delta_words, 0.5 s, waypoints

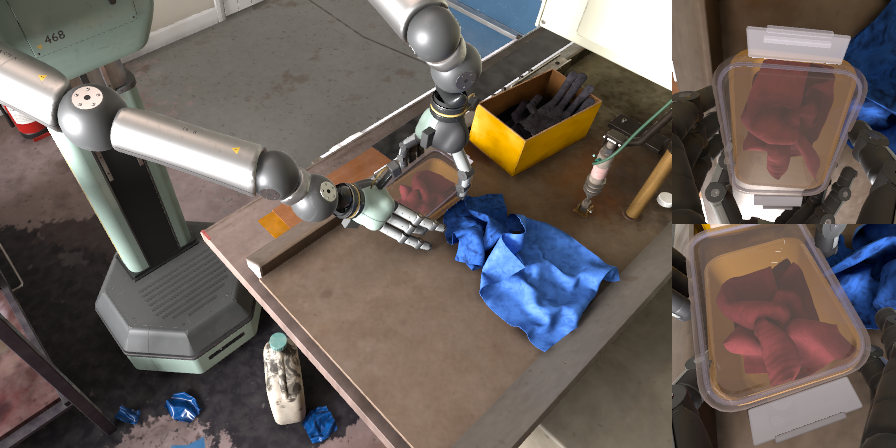R 134 759 641, 74 55 39, 46 2 -89, 90, tips 0 -55 145, 23 78 145, 0 52 147, -23 81 144. L 184 719 689, 1 100 0, 68 -1 -74, 103, tips 0 63 145, 23 -56 146, 0 -57 146, -23 -58 146. Camera 789, 0 78 62, 100 0 0

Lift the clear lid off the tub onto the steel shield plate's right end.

R right 1 down 1 away 1 tipaway 0 close 2t500495501i500518490m500504501r500515490 L right 1 tipaway 0 close 15t500469501i500515501m500517501r500517501
